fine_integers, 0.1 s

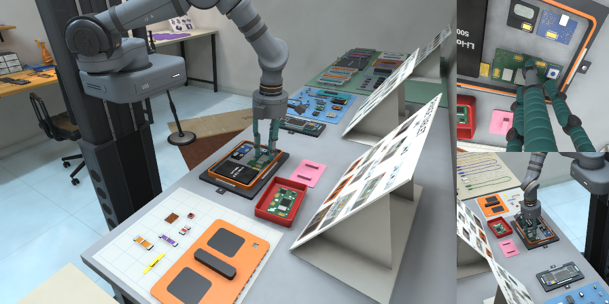R 488 136 34, 0 0 -100, -86 50 0, 40. Base. Camera 800 -539 488, -48 71 -52, 83 55 -2
48768,13575,3435,15640,-27177,20,3977,0,0,0

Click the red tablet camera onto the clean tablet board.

48751,12926,5199,15995,-26974,21,3993,0,-3,0
